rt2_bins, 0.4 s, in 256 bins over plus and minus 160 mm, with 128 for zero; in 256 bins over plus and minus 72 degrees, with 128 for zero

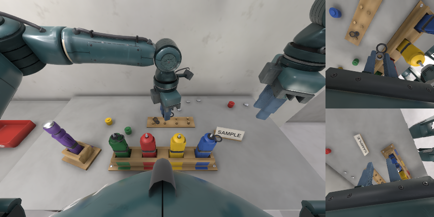R 327 -260 280, 0 0 -100, -93 37 0, 33. L 397 -11 182, 0 -1 -100, -94 -35 0, 20. Base. Head 0 45. Camera 111 -1 499, 71 0 -71, 0 -100 0

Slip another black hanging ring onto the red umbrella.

0 170 200 96 128 128 115 179 73 164 156 128 128 72 255 128 128 128 128 128
